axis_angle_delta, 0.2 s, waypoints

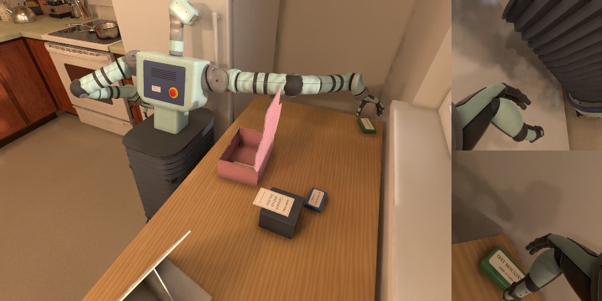R 365 -869 855, 3 -13 -99, 34 -93 14, 76, tips 13 -5 104, 18 84 105, 4 83 105. L 179 311 641, -2 0 -100, -64 77 1, 44, tips 13 -11 104, 18 -68 105, 4 -67 105. Base. Camera -859 -734 1497, 69 35 -63, 44 -90 -2

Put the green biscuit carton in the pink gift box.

right position: 0.0 0.0 -0.7; rotation: 0.47 -0.88 -0.09 0.3; gripper: 7.5; middle: 0.0 0.0 0.0
left position: 0.1 0.0 -0.9; rotation: -0.46 -0.89 0.07 0.6; gripper: 4.4; thumb: 0.0 0.0 0.0; index: 0.0 0.0 0.0; middle: 0.0 0.1 0.0
base: 0.0 0.0 0.0
